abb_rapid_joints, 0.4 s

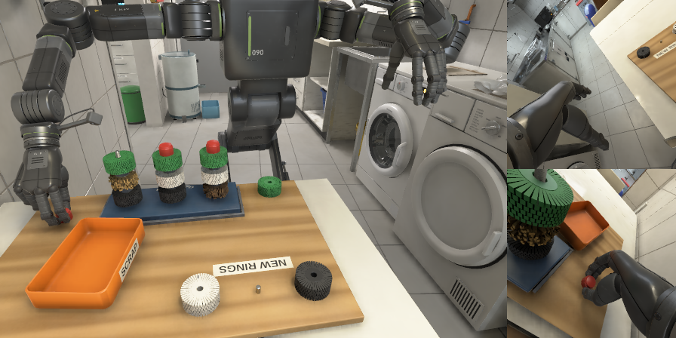R joints 99 83 -121 85 97 -27 -5, 466 -539 34, 0 0 -100, 100 7 0, 23, tips 15 27 124, 24 65 125, 6 65 126, -10 43 56, -22 42 51. L joints 81 47 -57 119 58 -99 60, 481 183 259, 0 0 -100, -100 0 0, 96, tips 15 12 123, 21 -106 124, 4 -106 125, -13 -107 122, -28 -104 102. Torso joints 253. Base. Camera 1025 -252 421, -85 18 -49, 20 98 1
T_ROB_R: MoveAbsJ [98.6,82.9,-120.9,85.0,96.6,-26.6,-5.2], vmax, fine, tool0;
T_ROB_R: g_MoveTo 22.7;
T_ROB_R: Set_thumb [15.3,27.4,124.3];
T_ROB_R: Set_index [23.8,64.9,125.1];
T_ROB_R: Set_middle [6.0,65.4,125.5];
T_ROB_R: Set_ring [-9.9,43.2,56.0];
T_ROB_R: Set_little [-22.0,42.4,50.8];
T_ROB_L: MoveAbsJ [81.1,46.8,-56.8,119.0,58.4,-98.7,59.8], vmax, fine, tool0;
T_ROB_L: g_MoveTo 96.0;
T_ROB_L: Set_thumb [15.1,12.0,123.1];
T_ROB_L: Set_index [21.1,-105.7,124.2];
T_ROB_L: Set_middle [4.0,-106.2,125.3];
T_ROB_L: Set_ring [-12.5,-106.9,121.5];
T_ROB_L: Set_little [-28.1,-104.4,102.2];
Set_torso [252.7];
Set_base [0.0,0.0,0.0];

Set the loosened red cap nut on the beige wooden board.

T_ROB_R: MoveAbsJ [103.4,86.3,-116.2,89.1,92.2,-35.9,-2.2], vmax, fine, tool0;
T_ROB_R: g_MoveTo 33.0;
T_ROB_R: Set_thumb [15.3,21.7,124.2];
T_ROB_R: Set_index [23.8,72.3,125.0];
T_ROB_R: Set_middle [6.0,72.4,125.5];
T_ROB_R: Set_ring [-9.9,42.2,57.0];
T_ROB_R: Set_little [-22.0,41.4,51.8];
